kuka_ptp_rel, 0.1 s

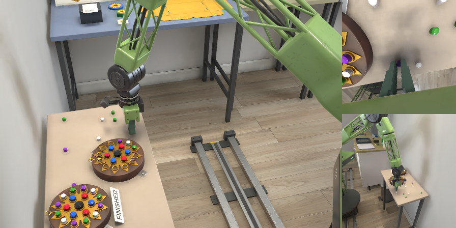R joints 12 52 108 0 20 -46, 817 -159 3, 0 0 -100, 56 -83 0, 11. Torso joints 696. Camera 370 680 839, 27 -73 -63, -94 -34 0

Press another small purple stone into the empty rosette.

PTP_REL {A1 -0.03, A2 -0.56, A3 0.08, A4 -0.01, A5 0.48, A6 0.29}
GRIP(0.0)
